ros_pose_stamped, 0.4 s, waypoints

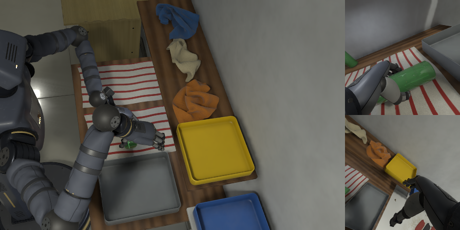R 453 -286 1392, 0 0 -100, 100 0 0, 96, tips 15 -12 123, 21 106 124, 4 106 125, -13 107 122, -28 104 102. L 475 43 896, 8 -33 -94, -100 0 -9, 49, tips 15 -16 124, 21 -82 125, 4 -80 125, -12 -79 122, -28 -84 109. Base. Camera 297 -816 2424, 23 50 -84, 97 -23 12
right_pose: {position: {x: 0.4528, y: -0.2856, z: 1.3917}, orientation: {x: 0.708, y: 0.707, z: 0.000, w: 0.000}}
right_gripper: {position: 0.0960}
right_thumb: {thumb_x: 0.0149, thumb_y: -0.0120, thumb_z: 0.1231}
right_index: {index_x: 0.0211, index_y: 0.1056, index_z: 0.1242}
right_middle: {middle_x: 0.0039, middle_y: 0.1063, middle_z: 0.1253}
right_ring: {ring_x: -0.0125, ring_y: 0.1067, ring_z: 0.1216}
right_little: {little_x: -0.0281, little_y: 0.1044, little_z: 0.1022}
left_pose: {position: {x: 0.4751, y: 0.0428, z: 0.8964}, orientation: {x: 0.692, y: -0.700, z: 0.150, w: 0.089}}
left_gripper: {position: 0.0494}
left_thumb: {thumb_x: 0.0146, thumb_y: -0.0165, thumb_z: 0.1239}
left_index: {index_x: 0.0205, index_y: -0.0817, index_z: 0.1253}
left_middle: {middle_x: 0.0040, middle_y: -0.0800, middle_z: 0.1249}
left_ring: {ring_x: -0.0121, ring_y: -0.0786, ring_z: 0.1216}
left_little: {little_x: -0.0278, little_y: -0.0839, little_z: 0.1091}
base: {forward: 0.0000, left: 0.0000, turn_left: 0.000}

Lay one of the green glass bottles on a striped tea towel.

right_pose: {position: {x: 0.4525, y: -0.2857, z: 1.3917}, orientation: {x: 0.708, y: 0.707, z: 0.000, w: 0.000}}
left_pose: {position: {x: 0.4747, y: 0.0415, z: 0.8908}, orientation: {x: 0.692, y: -0.701, z: 0.151, w: 0.088}}
left_gripper: {position: 0.0347}
left_thumb: {thumb_x: 0.0163, thumb_y: -0.0520, thumb_z: 0.1131}
left_index: {index_x: 0.0202, index_y: -0.0582, index_z: 0.1212}
left_middle: {middle_x: 0.0043, middle_y: -0.0705, middle_z: 0.1230}
left_ring: {ring_x: -0.0120, ring_y: -0.0734, ring_z: 0.1210}
left_little: {little_x: -0.0275, little_y: -0.0841, little_z: 0.1093}
